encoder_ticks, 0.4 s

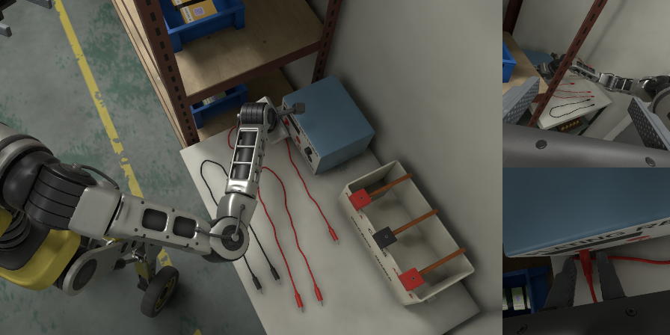R joints 21 56 -26 93 -139 65 59, 512 -423 55, 49 -13 -86, -57 -79 -21, 26. L joints 23 37 0 132 -67 67 -10, 330 85 395, 8 -99 -7, -94 -9 32, 110. Torso joints 408. Base. Camera 5 -599 1027, 34 18 -92, 45 -89 -1
2283,2680,1754,3103,470,2784,2720,26,2312,2467,2043,3552,1280,2814,1937,110,408,0,0,2048

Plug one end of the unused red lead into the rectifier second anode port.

2202,2757,1804,3222,473,2829,2837,26,2312,2467,2043,3553,1280,2814,1937,110,408,0,0,2048
